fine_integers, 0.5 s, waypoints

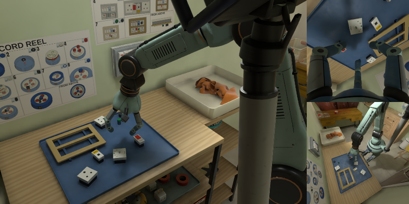R 434 190 124, 20 10 -97, 89 40 23, 63, tips 0 -40 146, 34 20 146, -34 20 147. Base. Camera -199 530 663, 68 -51 -53, -59 -81 1
43368,19016,12428,16359,25327,2999,6337,0,-4005,14630,3446,2006,14631,-3389,1955,14651,0,0,0

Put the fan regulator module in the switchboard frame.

41820,21752,6446,15306,27518,-52,6333,0,-4038,14610,3365,2010,14608,-3410,1963,14656,-5,7,1
